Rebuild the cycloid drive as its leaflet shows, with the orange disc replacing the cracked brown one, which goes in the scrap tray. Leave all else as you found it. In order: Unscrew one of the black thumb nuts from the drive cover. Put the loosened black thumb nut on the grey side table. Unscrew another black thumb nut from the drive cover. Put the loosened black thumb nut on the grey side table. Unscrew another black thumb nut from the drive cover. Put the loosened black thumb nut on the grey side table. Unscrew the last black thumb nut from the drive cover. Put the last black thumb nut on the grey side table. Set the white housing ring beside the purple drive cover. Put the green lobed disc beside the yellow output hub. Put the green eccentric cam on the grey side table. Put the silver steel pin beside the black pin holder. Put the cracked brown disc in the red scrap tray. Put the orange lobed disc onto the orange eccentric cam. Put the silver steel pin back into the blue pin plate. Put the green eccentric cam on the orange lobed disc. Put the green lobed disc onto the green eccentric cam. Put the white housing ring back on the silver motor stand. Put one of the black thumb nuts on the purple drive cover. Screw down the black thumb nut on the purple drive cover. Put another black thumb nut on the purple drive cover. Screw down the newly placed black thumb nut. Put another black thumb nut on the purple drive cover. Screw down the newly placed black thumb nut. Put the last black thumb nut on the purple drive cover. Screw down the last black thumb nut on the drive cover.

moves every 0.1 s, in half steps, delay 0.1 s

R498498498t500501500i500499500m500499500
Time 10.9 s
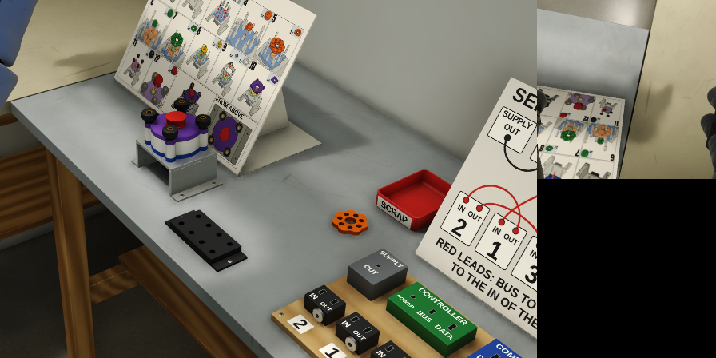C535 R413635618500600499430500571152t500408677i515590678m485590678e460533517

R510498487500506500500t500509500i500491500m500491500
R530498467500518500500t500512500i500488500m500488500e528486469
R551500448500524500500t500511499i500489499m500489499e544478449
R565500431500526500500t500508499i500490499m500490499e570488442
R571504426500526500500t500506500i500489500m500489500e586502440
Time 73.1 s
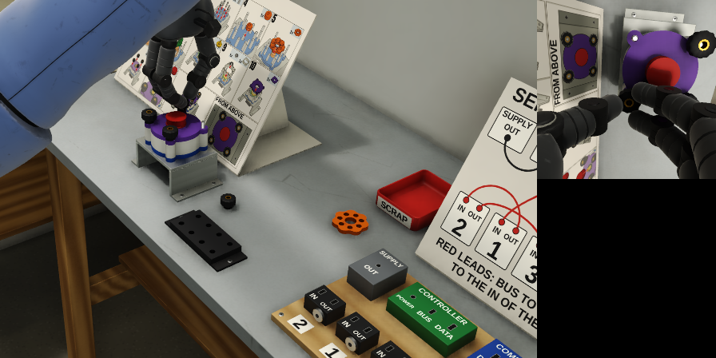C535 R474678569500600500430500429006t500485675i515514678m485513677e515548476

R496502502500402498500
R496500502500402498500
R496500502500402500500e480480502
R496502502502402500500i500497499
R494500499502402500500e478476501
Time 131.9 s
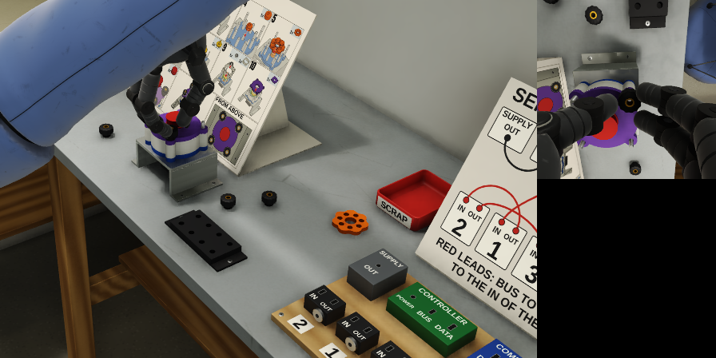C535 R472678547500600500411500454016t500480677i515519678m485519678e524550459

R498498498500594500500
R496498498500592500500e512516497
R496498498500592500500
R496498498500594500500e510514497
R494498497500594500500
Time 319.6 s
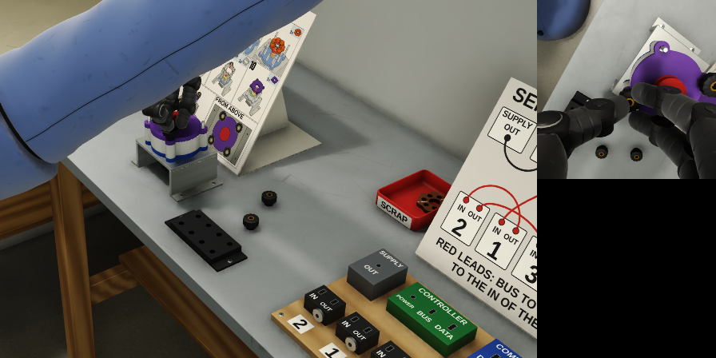C535 R471678546500600500536500593000t500491674i515514677m485513677e531562460

R496496500500488500500t500503499i500496498m500496498
R498496500500456500500t500495501i500501500m500501500e499494494
R498496500502424500500t500490503i500504501m500505501
R498496500502408498500t500488503i500505501m500506501e499492494
R500498500500406498500m500505501
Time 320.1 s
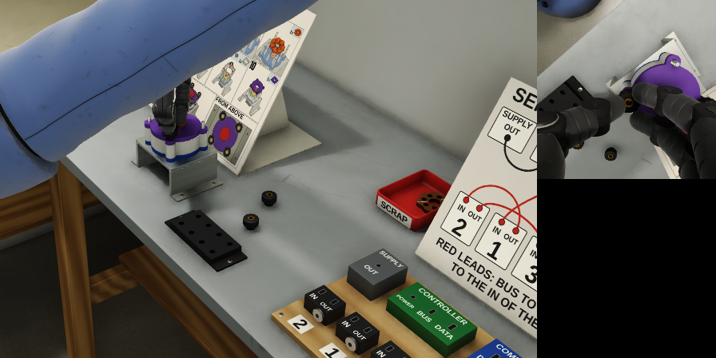C535 R471677546500600500496500600008t500485676i515516678m485516678e530561460

R500498502500406500500t500497500m500502500e494490497
R500498502500406500500
R500496502500406498500
R500498500500406498500e492490499
R500498502500406500500
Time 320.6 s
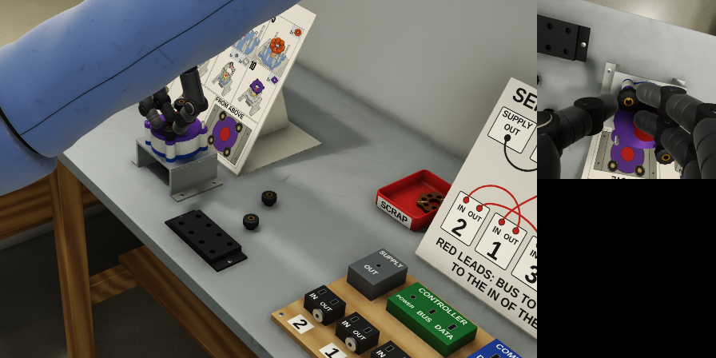C535 R472677546500600500419500559016t500480676i515519678m485519678e529558459

R498498504500406500500e494490499
R498498504500406498500
R496498502500406498500e494490499
R496498502500406500500
R496496503500406500500e492490499
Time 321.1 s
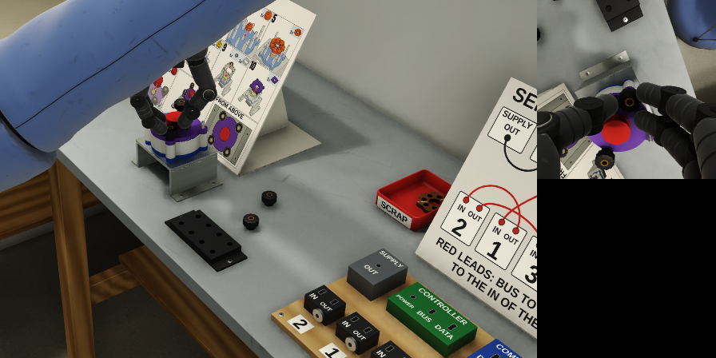C535 R472678547500600500403500474016t500480676i515519678m485519678e526554460

R496498503500406498500
R496498502500406498500e492488501
R496498502500406500500
R496496502500406500500e494488497
R496498500500406500500
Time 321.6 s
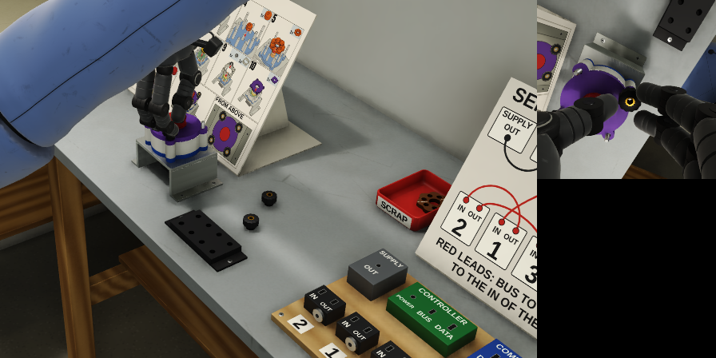C535 R471678547500600500460500408016t500480676i515519678m485519678e523550460

R494498499500406500500e490486499
R494498501500406500500
R494496499500406498500
R496498500502406498500e492488497
R496498500502406500500
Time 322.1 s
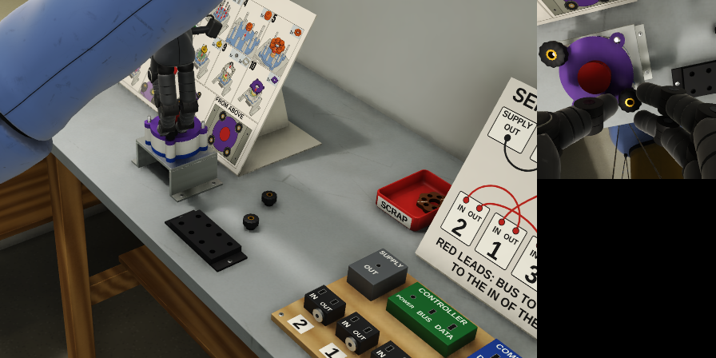C535 R471678547500600500547500412016t500480676i515519678m485519678e520546461

R494496497500406500500e490488497
R494498497500406500500
R496498498500406500500e490486497
R498498498500406500500
R496496498500406498500
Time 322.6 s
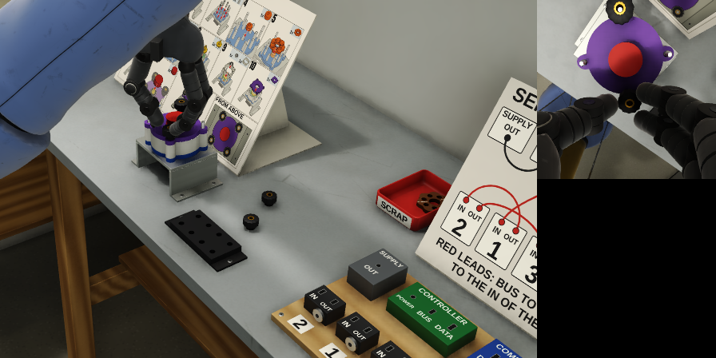C535 R471677547500600500598500481016t500480676i515519678m485519678e517542460

R497498496500406498500e490488499
R498498498500406500500
R498498498500410500500t500502500i500497500m500498500e490488497
R498500498500442500500t500504500i500495500m500495500
R498500500t500504500i500495500
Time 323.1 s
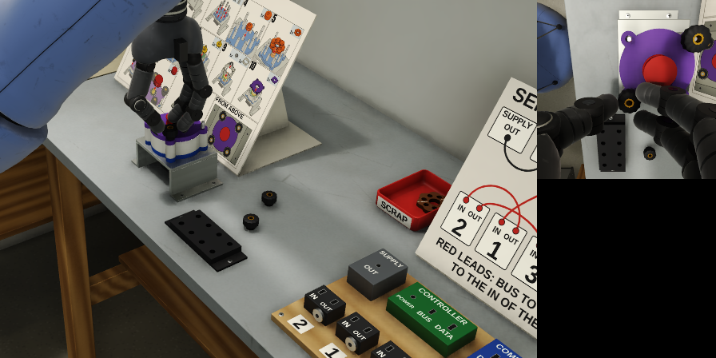C535 R471678546500600500579500561014t500481676i515517678m485518678e514537460

R498502502500502500500t500501500i500499500m500499500
R498500500500510500500t500504498i500497498m500497498
R496500500500538500500i500498499m500498499
R496500502500574500500t500505498i500497499m500497499
R496500503500594500500t500503499m500497499e514518504
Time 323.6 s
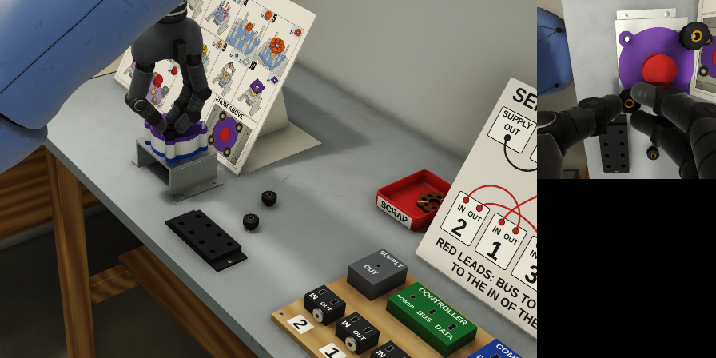C535 R470678546500600500588500547007t500485675i515513677m485515677e514538460

R496500503500598500500
R496500502500598500500t500503499i500498499m500496499e514518502
R498500502500598500500t500503499i500497499
R498500502500598500500t500504499i500496499m500495499e516522502
R498500502500598500500t500504499
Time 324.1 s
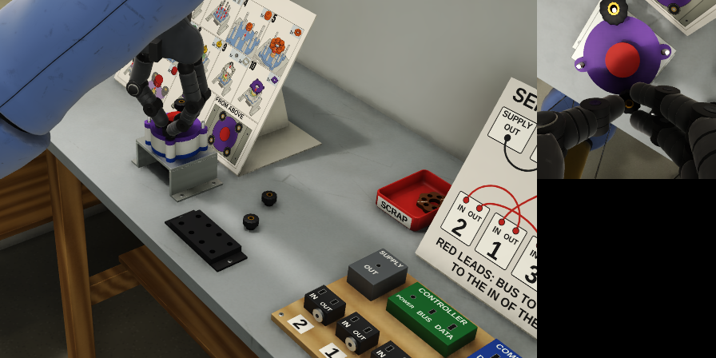C535 R471678547500600500591500459004t500487675i515513677m485515677e517542460

R498500502500598500500t500505498i500495498m500494498e516520502
R498502502500598500500
R498502502500598500500t500504498i500494497m500493497e516520500
R498502502500598500500t500503499m500492497
R498502502500598500500t500504499i500493497e514520498
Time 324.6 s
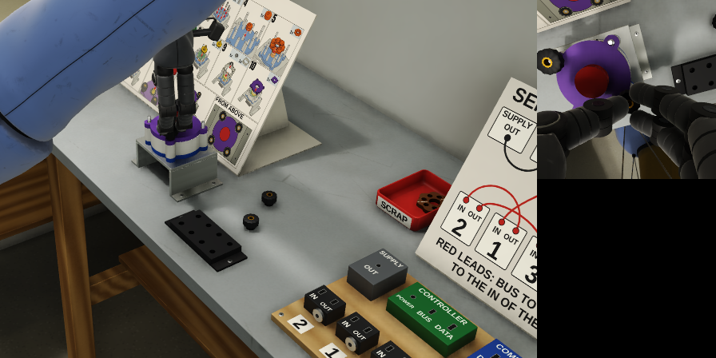C535 R471678547500600500523500403000t500491673i515512677m485514678e521546460

R498502502500598500500t500505498m500491497
R498502502500598500500i500492497e516520498
R498502502500598500500
R498502502500598500500e516520498
R498502502500598500500
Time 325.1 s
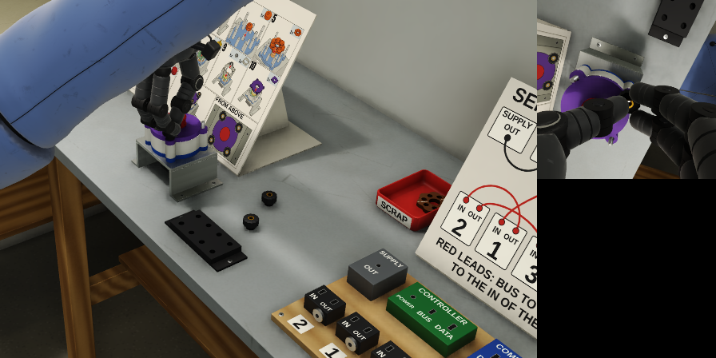C535 R472678547500600500436500423000t500491673i515512677m485514678e524551460

R498502500500598500500e515520496
R498502500502598500500
R498502500502596500500e513518495
R498502500500594500500
R498502502500594500500e512518499
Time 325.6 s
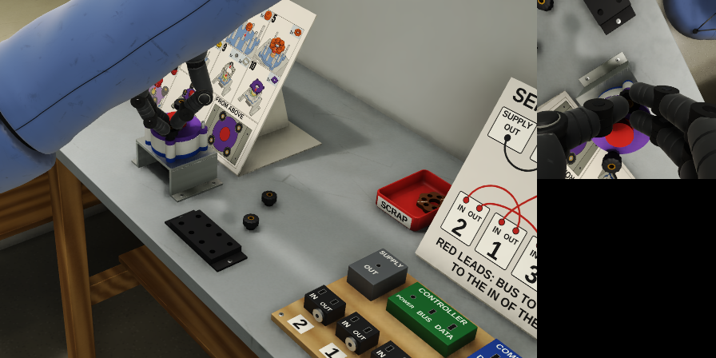C535 R472678546500600500400500503000t500491673i515512677m485514678e527555459

R498502500500596500500
R498502500500596500500e512518497
R498502500500594500500
R498502500500594500500e510516497
R498502500500594500500
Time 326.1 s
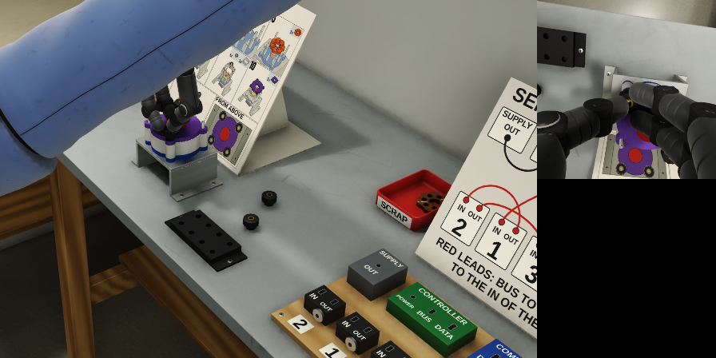C535 R471678546500600500439500579000t500491673i515512677m485514678e529558460

R496502500500594500500e510516499
R496502500500594500500
R496502500500594500500
R496502500500586500500e508516499
R498502500500552498500
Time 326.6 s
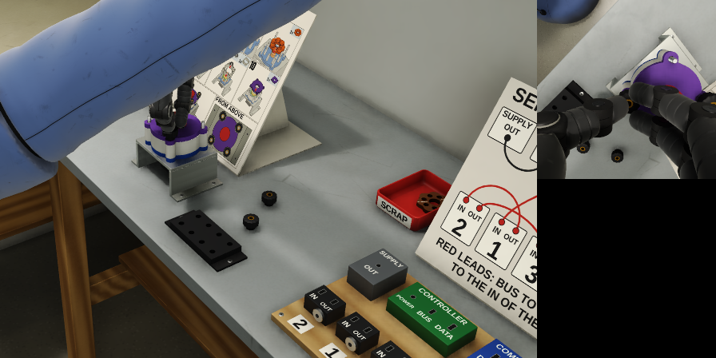C535 R471678546500600500521500598000t500490673i515512677m485514678e531562461

R498502498500518498500
hold
hold
R498498498500498500500i500493497
R498496498500488500500t500501500i500497498m500495498
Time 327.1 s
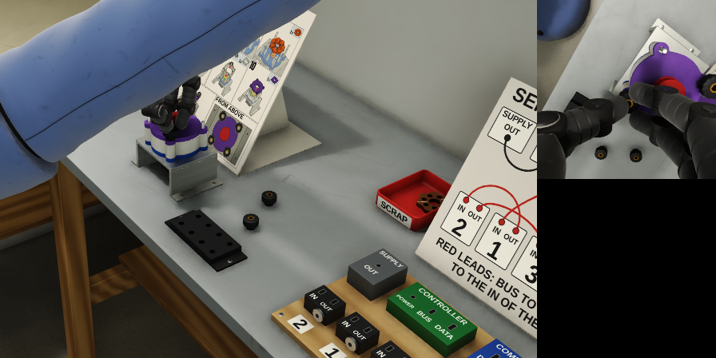C535 R471678546500600500535500594000t500490673i515512677m485514678e531562461

R498496498500456500500t500494502i500503500m500501499
R500496498500424498500t500490503i500507501m500505500e499492494
R500496498500408498500t500489503i500507501m500506501
R498498500500406500500t500492502i500505501m500504501e497490496
R500498502500406500500t500497501
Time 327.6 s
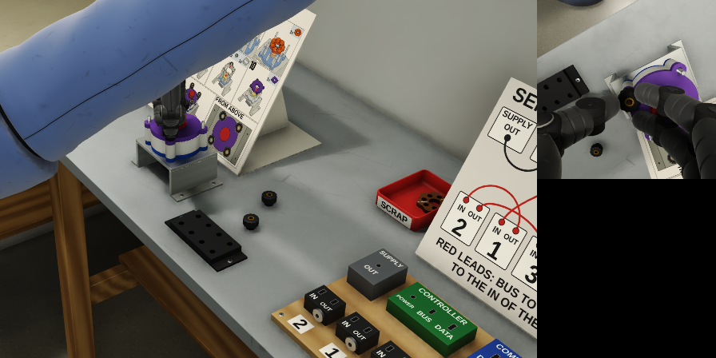C535 R471678546500600500478500598015t500481676i515518678m485518678e530560460

R500496502500406498500t500500501e497490496
R500498502500406498500t500501500
R498498502500406500500e494490497
R498498502500406500500
R498498502500406498500e494490497
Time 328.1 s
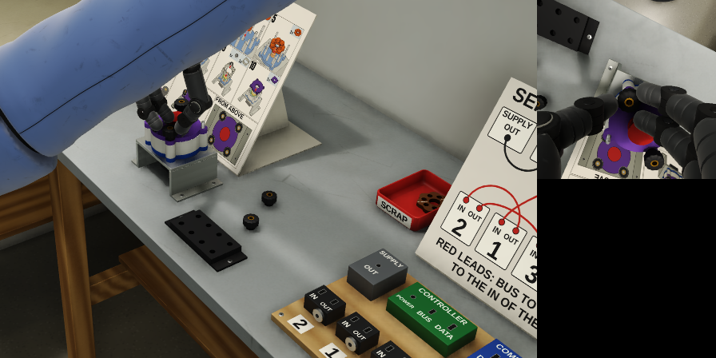C535 R472678546500600500410500544016t500480677i515519678m485518678e528557459

R498498504500406498500
R498496504500406500500e494488499
R498498502500406500500
R496498502500406500500e494490499
R496498502500406498500
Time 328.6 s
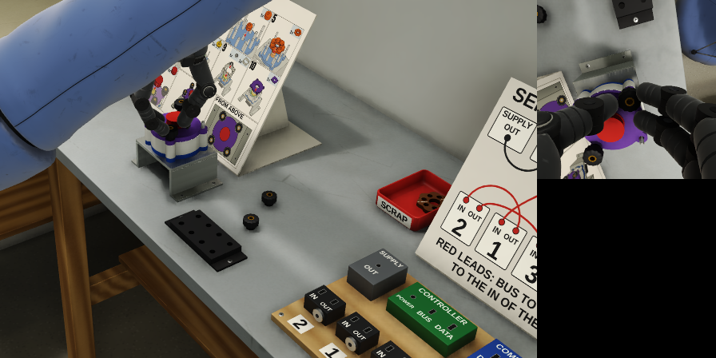C535 R472678547500600500410500457016t500480677i515519678m485518678e526553460

R496496503500406498500e492488499
R496498502500406500500
R494498501500406500500e492488499
R496498502500406500500
R494496501500406500500e492486499
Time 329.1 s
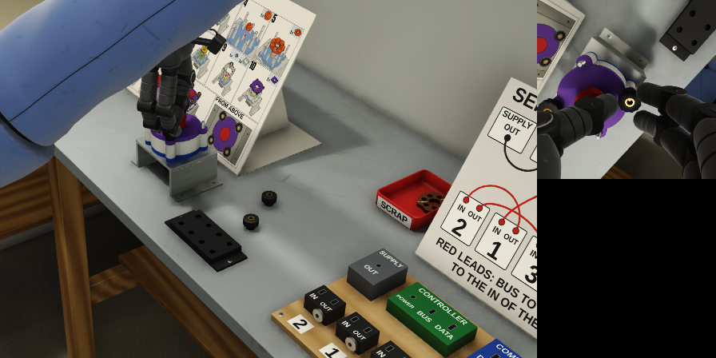C535 R471678547500600500477500403016t500480677i515519678m485518678e523550460

R494498499502406500500
R494498499502406498500e492488497
R496498498500406498500
R494496499500406500500e490486499
R496498500500406500500
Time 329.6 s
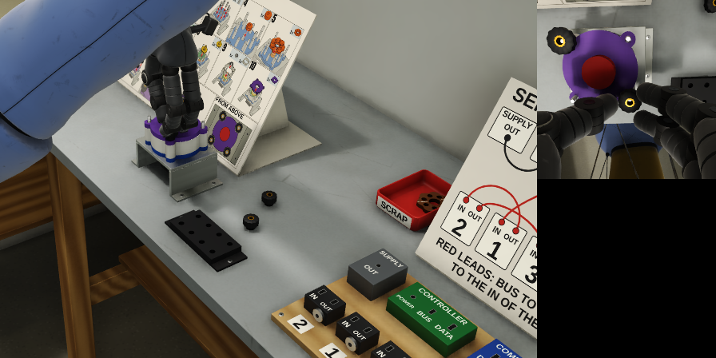C535 R471678547500600500562500421016t500480677i515519678m485518678e520545461

R496498498500406500500
R497498496500406500500e490488497
R496496498500406498500
R496496498500406498500
R496498498500406500500e493490495
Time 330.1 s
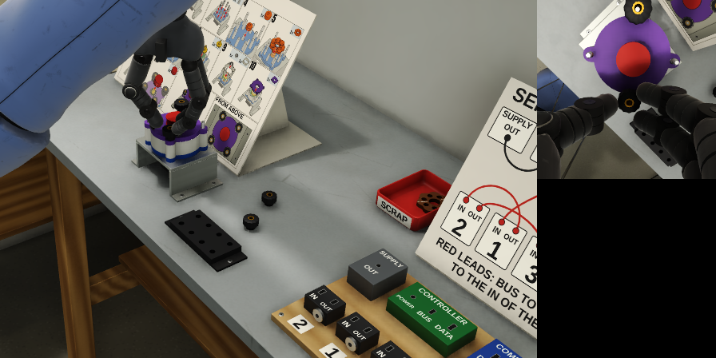C535 R470678547500600500600500499016t500480677i515519678m485518678e516541460

R498498498500406500500
R498498498500410500500t500503500i500497500m500498500e490488497
R498500498500442500500t500505500i500495500m500495500
R498502500t500505500i500495500
R498502500500502500500t500502499i500498499m500499499
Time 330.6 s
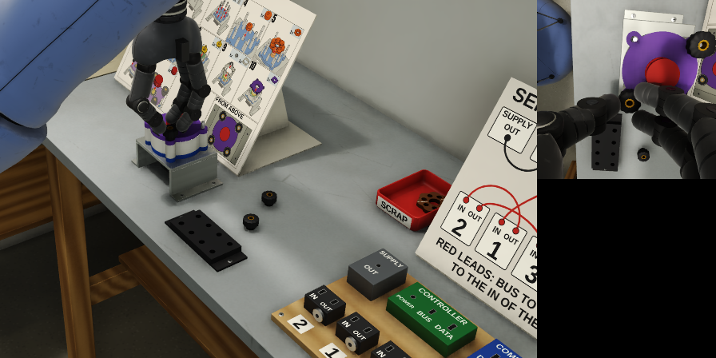C535 R471678546500600500577500564010t500483677i515516678m485516678e513537460

R498500500500510500500t500505498i500496499m500497499
R496500502500540500500
R496500502500574500500i500497499e512516501
R498500504500594500500i500497499m500497499
R498500504500598500500e516520502
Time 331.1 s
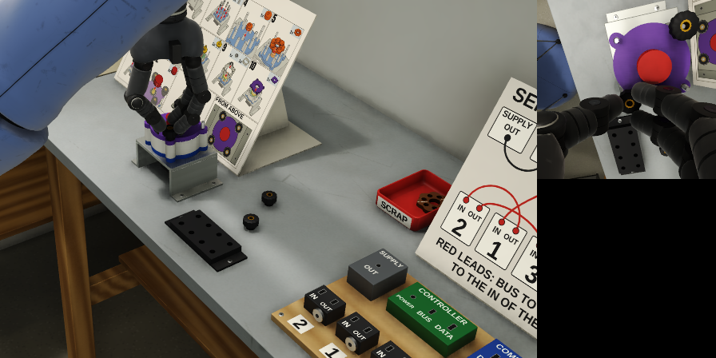C535 R470678546500600500595500531006t500485676i515514678m485515678e515539460

R498500502500598500500
R498500502500598500500e516520502
R498502502500600500500
R498502502500600500500t500505498i500497499m500496499e516520502
R498502502500598500500
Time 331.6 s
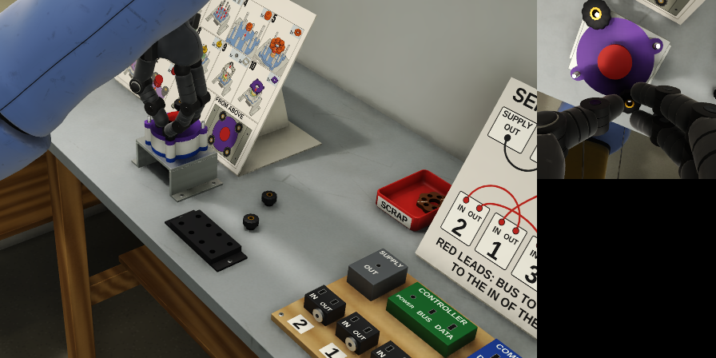C535 R471678547500600500582500443006t500486676i515513678m485515677e518543460

R498502502500598500500t500506498i500496499m500495499e516520502
R498502502500598500500i500495498m500494498
R498502502500598500500t500506498i500494498e516522500
R498502500500598500500m500493497
R498502500500600500500t500505498i500493497m500492497e514520498
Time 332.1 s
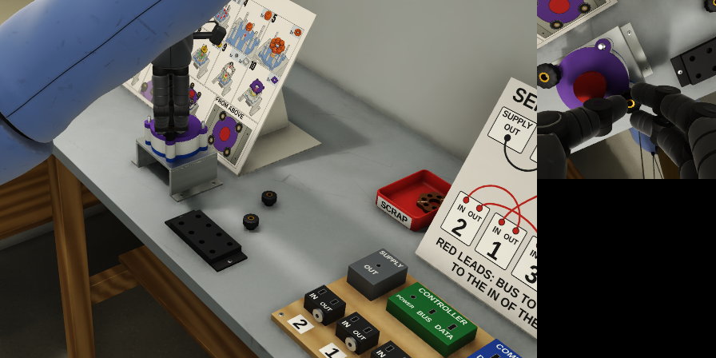C535 R471678547500600500505500400001t500491674i515513678m485515678e522547460

R498502500500600502500t500504498i500493497
R498502500500598502500e514520498
R498502500500598500500
R498502500500598500500
R498502500500598500500t500505498m500492497e514520498
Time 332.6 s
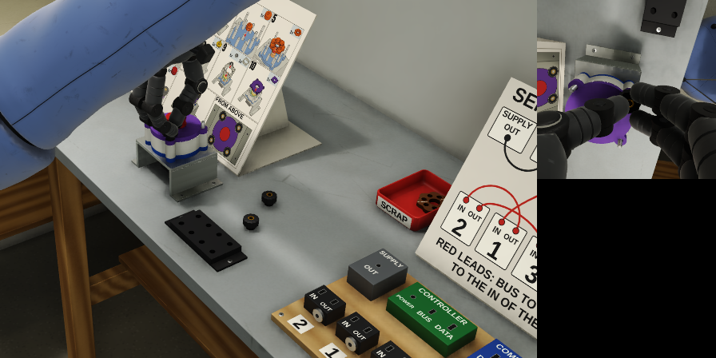C535 R472678547500600500423500436000t500491674i515513678m485514678e525552460

R498502500500598500500
R498502500500596500500t500506498i500492497m500491497e512518499
R498502500500596502500
R498502500500596502500e512518497
R498502500500594500500t500505498i500493497m500492497
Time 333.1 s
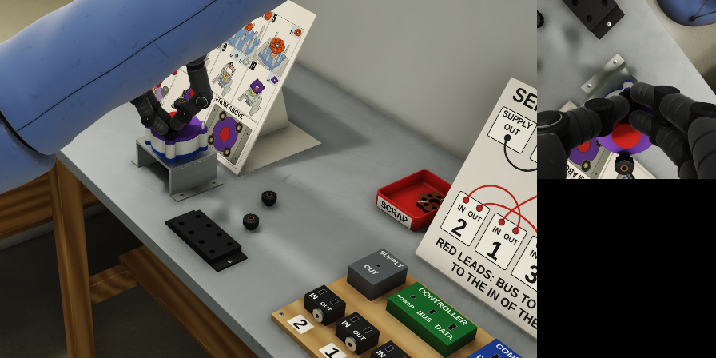C535 R472678546500600500402500521000t500491674i515513678m485514678e527556460

R496502500500594500500t500504498i500494497m500493497
R496502500500596500500t500502499i500495498m500494498e510518499
R496502500500596500500t500502499i500496498m500495498
R496502500500594500500t500503499i500495498e510518499
R496502500500594500500t500504499m500494498
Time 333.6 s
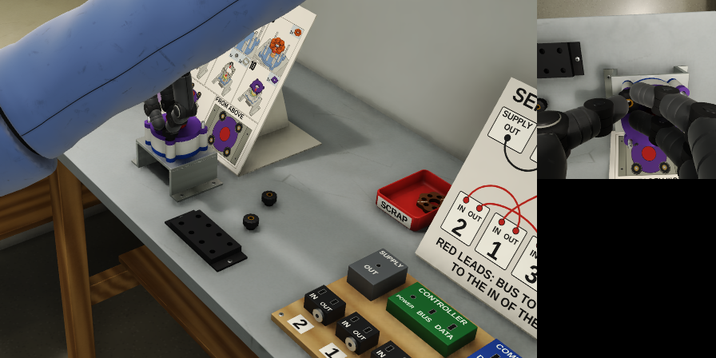C535 R471678546500600500454500589000t500490674i515512677m485513678e529559460

R496502500500594500500t500505498i500494497m500493497e510516499
R496502500500596500500
R496502500500586500500m500494497e508516499
R496502500500552500500i500494498
hold
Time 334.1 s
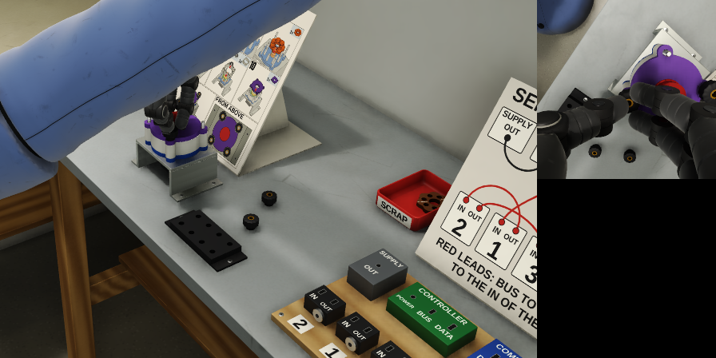C535 R471678546500600500532500595000t500491674i515512677m485513677e531562461

Rt500506497i500492497m500492497
Rt500507497
Rt500506497
R498498498500498500500t500502499i500496498m500496498
R498496498500486500500t500495502i500502500m500501500
R498496498500454498500t500490503i500506501m500505501
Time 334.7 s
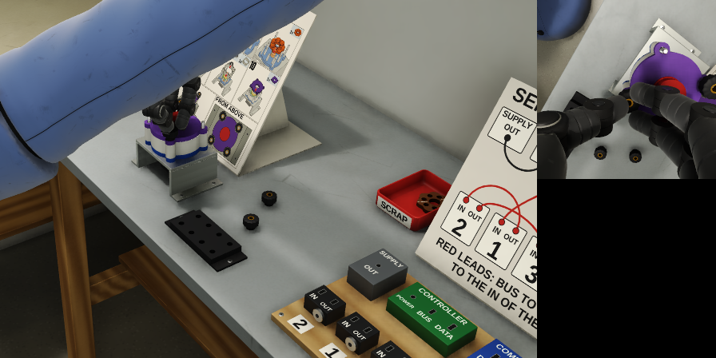C535 R471678546500600500533500594000t500490674i515512677m485513677e531562460

R498496498500422498500t500489503i500506501m500506501e498492496
R498498500500408500500t500491502
R500498502500406500500t500497500m500502500e497490494
R502498502500406500500
R500496502500406498500t500501500e497490496
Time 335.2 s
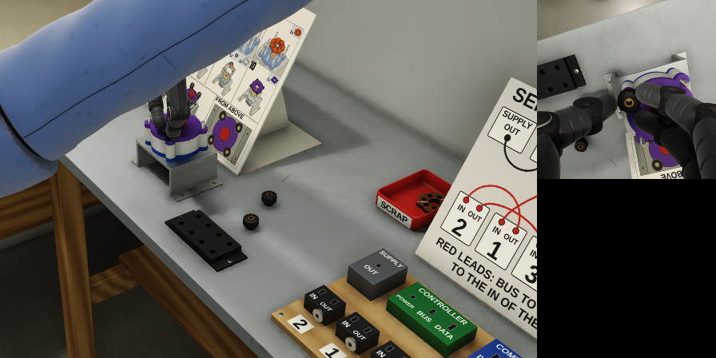C535 R472678546500600500459500591017t500479677i515518678m485519678e530560460

R498498502500406498500
R498498502500406500500e494490497
R500498502500406500500
R498498502500406498500e494488497
R498498502500406498500
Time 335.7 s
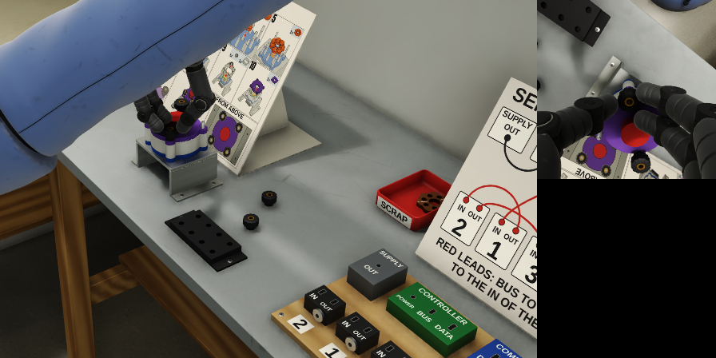C535 R472678546500600500403500525016t500480677i515518678m485519678e528557459

R498496504500406500500e494490499
R496498503500406500500
R496498503500406500500e492488499
R496498502500406500500
R496496502500406498500
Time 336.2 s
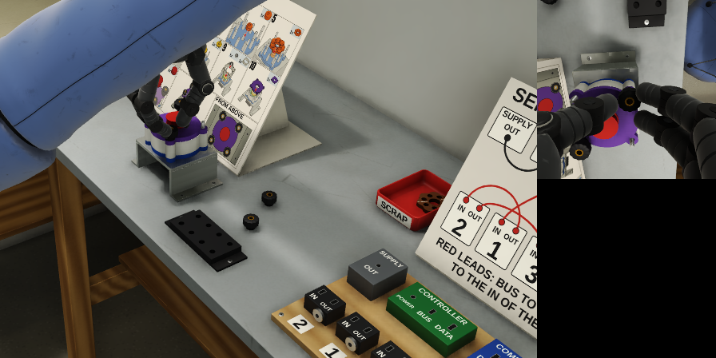C535 R472678547500600500420499440016t500480677i515518678m485519678e525553460

R496498502502406498500e494488499
R496498502500406500500
R494498499500406500500e492488499
R494498499500406500500
R494496499500406500500e490488497
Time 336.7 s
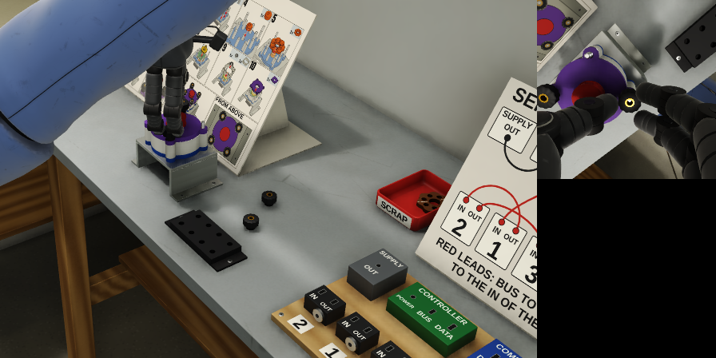C535 R471678547500600500497500400016t500480677i515518678m485519678e522549461

R496498500500406498500
R496498500500406498500e492488499
R494496499500406500500
R494496497500406500500e493488495
R496498498500406500500
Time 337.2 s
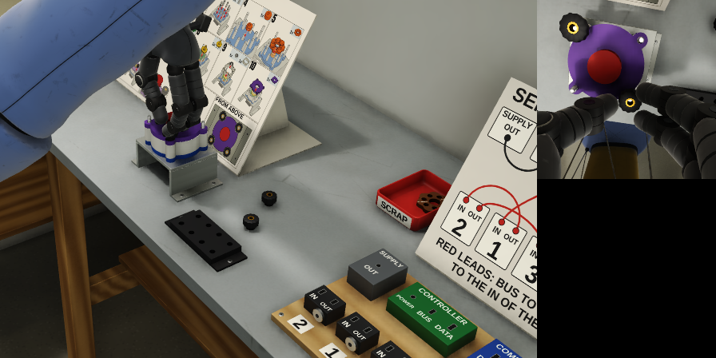C535 R471678547500600500576500435016t500480677i515518678m485519678e519545461

R496498498500406500500e492486497
R496498498500406500500
R496498498500406500500e490488497
R498498498500406500500
R498496498500410500500t500504500i500496500m500497500e491488495
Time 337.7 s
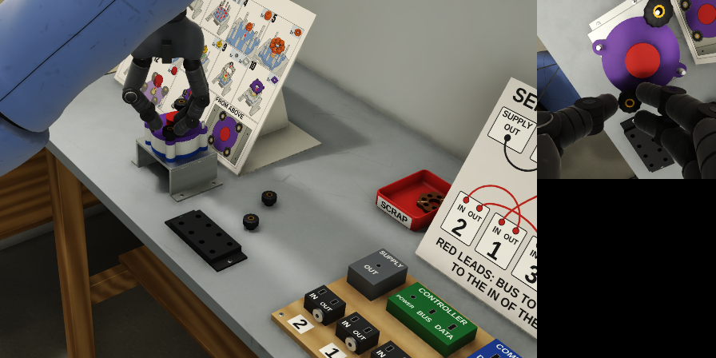C535 R470678546500600500598500519016t500480677i515518678m485519678e516540460

R498500498500444500500t500505500i500495500m500495500
R498502500500484500500i500495500m500495500
R498502502500504500500t500503499i500497499m500498499
R498500500500512500500t500505498i500497499m500497499
R496500502500542500500t500506498i500496499m500496499
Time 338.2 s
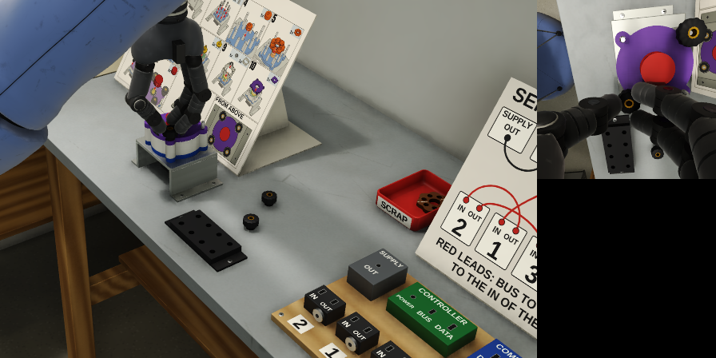C535 R471678546500600500588500548008t500484677i515514678m485515678e514539460

R496500502500576500500e514516502
R498500502500592500500i500497499
R498502502500596500500t500504498i500496498
R498502502500596500500t500505498m500495498e514520502
R498502502500596500500t500506498i500495498
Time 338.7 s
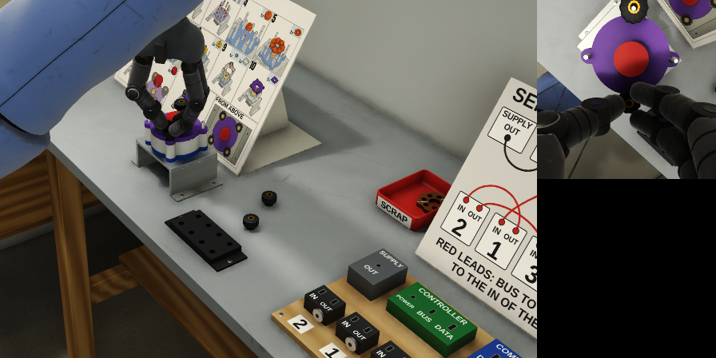C535 R471678547500600500597500478004t500487676i515513678m485514678e517542460

R496502502500596500500m500494498
R498502502500596500500t500506498i500494498m500493498e514518504
R498502502500596500500t500505498
R498502502500596500500t500502499i500495498m500494498
R498502502500596500500t500500501i500497498m500496498e514522502
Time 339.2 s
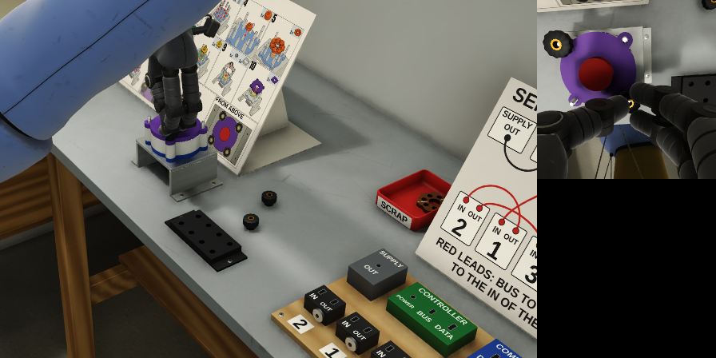C535 R471678547500600500544500410000t500491674i515512678m485514678e520546460

R498502502500596500500t500499501i500498499m500497499
R498502502500596500500t500498501e514520500
R498502500500596500500t500497501i500499499m500498499
R498502500500596500500t500496502i500499500e514520500
R498502500500596502500
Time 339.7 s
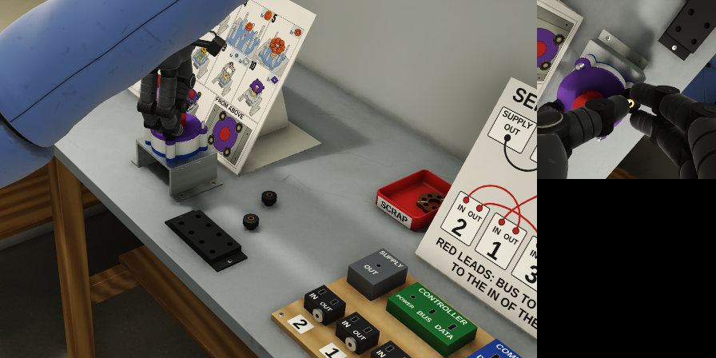C535 R472678547500600500457500410000t500491674i515513678m485515678e523550460

R498502500500596502500t500498501i500498499m500497499e512520499
R498502502500596500500i500498499m500497499
R498502500500596500500
R498502500500596500500e514520498
R498502500500596500500t500499501
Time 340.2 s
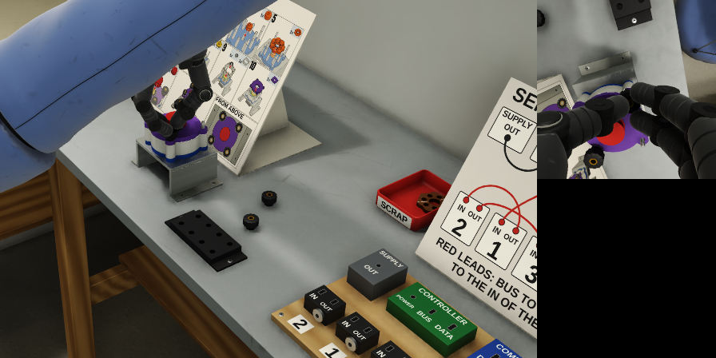C535 R472678546500600500403500476000t500491674i515513678m485515678e526554460

R498502500500596500500i500497499m500496499e512518497
R498502500500596500500
R498502500500596500500e512518497
R496502500502596500500t500498501i500498499m500497499
R496502500502596500500t500497501e510518497
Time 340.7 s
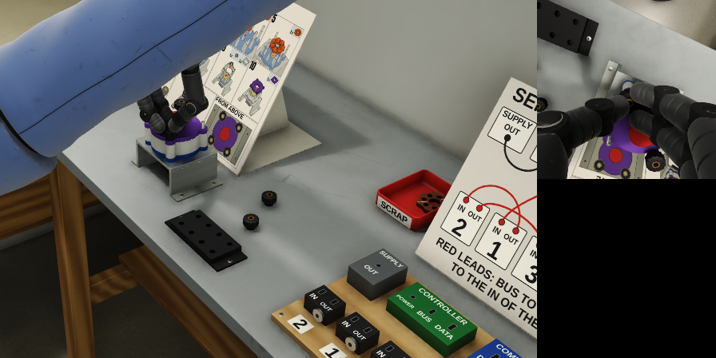C535 R472678546500600500420500560000t500491674i515512678m485514678e528557460

R498502500500596500500i500499500m500499500
R498502500500596500500e510518499
R498502502500598500500t500498501m500497499
R500502502500598500500i500501500e512516497
R498504500502596500500t500498501
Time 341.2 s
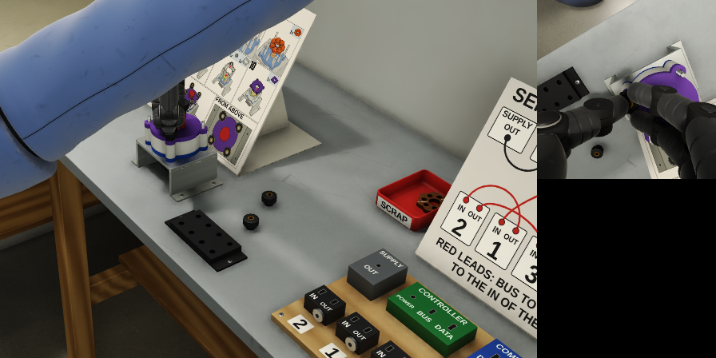C535 R471678546500600500497500600000t500490674i515511677m485514678e530561461

R498504498502568500500
R500502498500530500500t500499501
Rt500500501i500501500m500495499
hold
hold
R502500498t500499501
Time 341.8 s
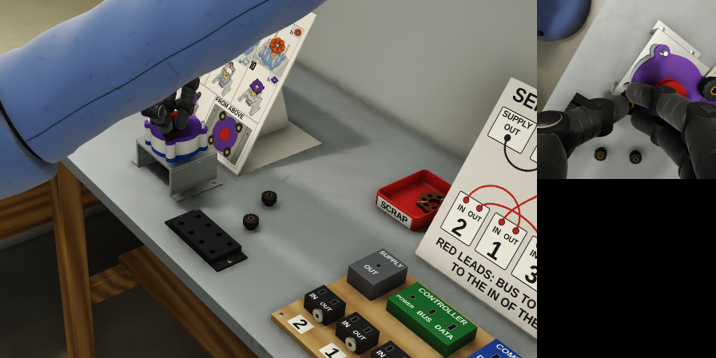C535 R470678546500600500535500594000t500491674i515509677m485516678e531563461

R502496498t500497501i500503500m500497499e499494494
R502490498t500492502i500507501m500501499e493482491
R500482498t500492502i500506501m500502500e487474490
R498472498500496498500t500486501i500512500m500511500e489476489
R500466498500484498500i500510500e494482483
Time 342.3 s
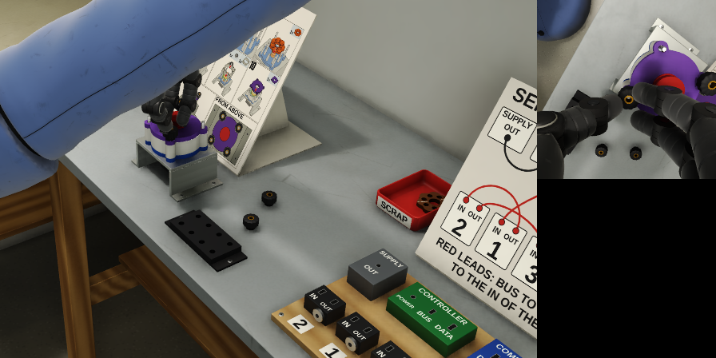C535 R471676546500600500535500594010t500483676i515516678m485516678e529559459

R521474494500458500500m500507500e501490472
R547488492500434500500e505492460
R570504488500426500500e506490452
R581518484500426500500e510500453
R585528482500428498500e517514456
